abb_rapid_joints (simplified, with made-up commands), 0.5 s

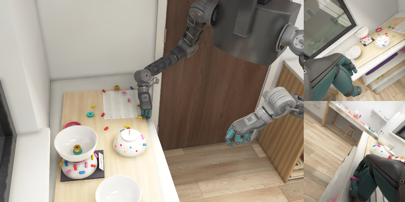R joints -24 19 13 107 56 -65 -63, 353 -317 -4, 2 1 -100, 67 74 3, 1, tips 18 34 107, 19 57 108, 7 44 67, -10 41 59. L joints 32 51 -22 115 66 -79 -2, 518 241 313, 0 0 -100, -77 64 0, 40, tips 15 -19 125, 23 -74 125, 6 -74 125, -10 -40 66. Torso joints 459. Base. Camera 1408 492 1183, -62 -46 -63, -62 78 4
T_ROB_R: MoveAbsJ [-23.9,18.8,12.5,106.7,55.6,-64.8,-62.8], v10, fine, tool0;
T_ROB_R: g_MoveTo 1.3;
T_ROB_R: Set_thumb [18.1,34.0,106.6];
T_ROB_R: Set_index [18.7,56.6,108.4];
T_ROB_R: Set_middle [6.7,43.9,66.8];
T_ROB_R: Set_ring [-10.0,41.0,58.9];
T_ROB_L: MoveAbsJ [31.7,51.3,-22.4,115.2,66.4,-78.9,-2.3], v10, fine, tool0;
T_ROB_L: g_MoveTo 40.1;
T_ROB_L: Set_thumb [14.7,-19.2,124.6];
T_ROB_L: Set_index [23.3,-74.1,125.4];
T_ROB_L: Set_middle [6.1,-74.5,124.8];
T_ROB_L: Set_ring [-10.2,-40.3,66.2];
Set_torso [458.5];
Set_base [0.0,0.0,0.0];

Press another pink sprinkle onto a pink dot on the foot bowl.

T_ROB_R: MoveAbsJ [-25.0,18.1,13.9,106.7,59.0,-63.4,-65.4], v20, fine, tool0;
T_ROB_R: g_MoveTo 0.0;
T_ROB_R: Set_thumb [20.8,55.0,92.6];
T_ROB_R: Set_index [23.4,34.7,91.9];
T_ROB_R: Set_middle [6.7,44.9,62.8];
T_ROB_R: Set_ring [-10.0,42.6,55.9];
T_ROB_L: g_MoveTo 39.8;
T_ROB_L: Set_thumb [14.7,-19.5,123.9];
T_ROB_L: Set_index [23.3,-74.3,125.5];
T_ROB_L: Set_middle [6.0,-74.7,124.9];
T_ROB_L: Set_ring [-10.3,-40.3,65.7];
Set_base [0.0,0.1,0.0];
